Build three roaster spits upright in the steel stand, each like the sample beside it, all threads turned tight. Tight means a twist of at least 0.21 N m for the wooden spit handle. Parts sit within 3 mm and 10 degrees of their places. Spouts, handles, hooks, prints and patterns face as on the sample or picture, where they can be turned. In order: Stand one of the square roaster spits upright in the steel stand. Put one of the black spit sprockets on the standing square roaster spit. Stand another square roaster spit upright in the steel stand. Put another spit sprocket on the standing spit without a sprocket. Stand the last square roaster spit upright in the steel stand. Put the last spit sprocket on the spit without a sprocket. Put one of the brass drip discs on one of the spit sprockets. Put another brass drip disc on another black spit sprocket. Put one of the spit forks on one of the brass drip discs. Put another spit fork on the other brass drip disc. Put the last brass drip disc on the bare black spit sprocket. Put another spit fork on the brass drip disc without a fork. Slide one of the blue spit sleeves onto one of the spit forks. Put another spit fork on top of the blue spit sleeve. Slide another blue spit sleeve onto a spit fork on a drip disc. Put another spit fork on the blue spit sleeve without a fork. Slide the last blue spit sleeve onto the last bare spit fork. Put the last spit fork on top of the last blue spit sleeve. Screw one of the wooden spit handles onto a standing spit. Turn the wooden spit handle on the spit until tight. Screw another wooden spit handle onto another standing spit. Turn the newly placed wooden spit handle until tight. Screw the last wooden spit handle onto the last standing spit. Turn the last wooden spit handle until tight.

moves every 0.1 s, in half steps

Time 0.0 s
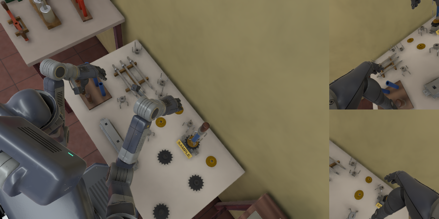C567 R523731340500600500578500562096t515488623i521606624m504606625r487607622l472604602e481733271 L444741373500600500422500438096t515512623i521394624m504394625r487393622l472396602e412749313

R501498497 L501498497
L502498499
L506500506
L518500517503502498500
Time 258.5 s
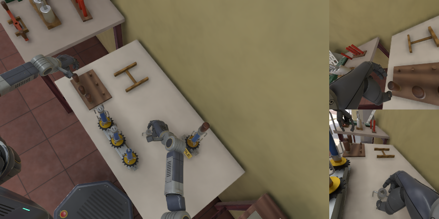C567 R510783332458591499497500600025t515519624i515574625m507544574r490540566l478539560e533728229 L410768404500600500463500407042t515481624i524425625m507425625r490460566l479461559e350690324

R499498498t500505500i500496500
Rt500505500
Rt500504500i500496500
Rt500504500i500496500
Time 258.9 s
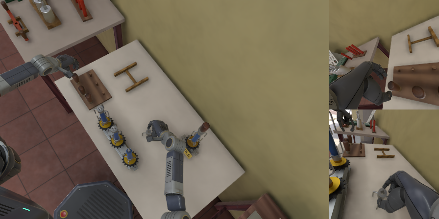C567 R510783332458591499497500600017t515525624i515570625m507544574r490540566l478539560e533728229 L410768404500600500463500407042t515481624i524425625m507425625r490460566l479461559e350690324

Rt500504500
Rt500504500i500496500
Rt500499500
Rt500503499l501500499
Rt501511497i501492498m500500498r500501498l501500498
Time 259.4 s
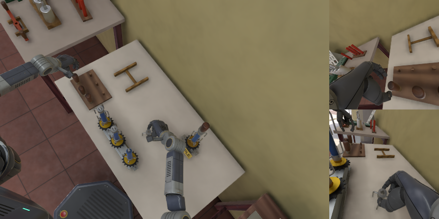C567 R510783332458591499497500600014t515526625i515567625m507544574r490540566l478539560e533728229 L410768404500600500463500407042t515481624i524425625m507425625r490460566l479461559e350690324

Rt502518495i502486496m500500497r500500497l501500497
Ri502485495m500500497r500500497
Rt501517495i502484495m500500497r500500497l501500497
Rm500500497r500500497
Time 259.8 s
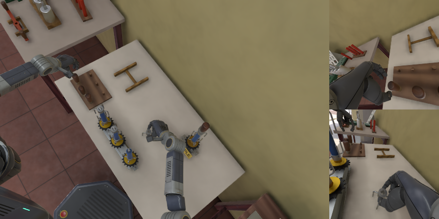C567 R510783332458591499497500600011t515529624i515566625m507544570r490540562l479539556e533728229 L410768404500600500463500407042t515481624i524425625m507425625r490460566l479461559e350690324

Rm500500497r500500497l501500498
Rm500500497r500500497l500500498
R501496497
R501478497m500500497r500501498l500501498
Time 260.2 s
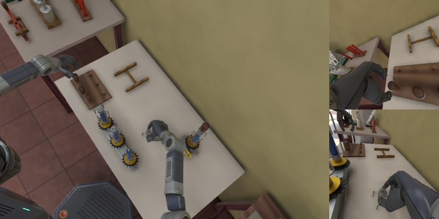C567 R510783332458591499497500600011t515529624i515566625m507544567r490540559l479539554e533728229 L410768404500600500463500407042t515481624i524425625m507425625r490460566l479461559e350690324

R499456496
R498438492t502517495m500500497r500501498
R497426490501502502500m500501498l500501499e523480493
R494418487501504502500e527476492
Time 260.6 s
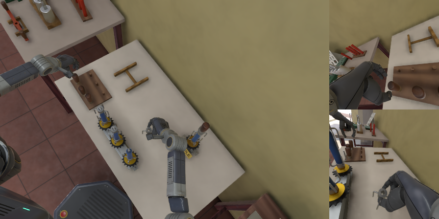C567 R510773331458591499498500600011t515529624i515566625m507544564r490541557l479540552e537725227 L410768404500600500463500407042t515481624i524425625m507425625r490460566l479461559e350690324

R490414482500504500500r499501499l500501499
R489410478500504500500
R489408478500504500500
R486404475498506501500r500502499e526468496
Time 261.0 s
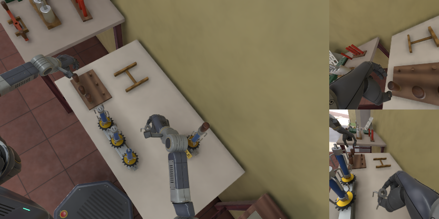C567 R507751327458591501502500600012t515529624i515566625m507545563r490542556l478541551e542721224 L410768404500600500463500407042t515481624i524425625m507425625r490460566l479461559e350690324

R485400471498506501500e527464498
R484400469500506500500e525466499
R479402465501508502500e523464499
R474406456501508502500e522466497
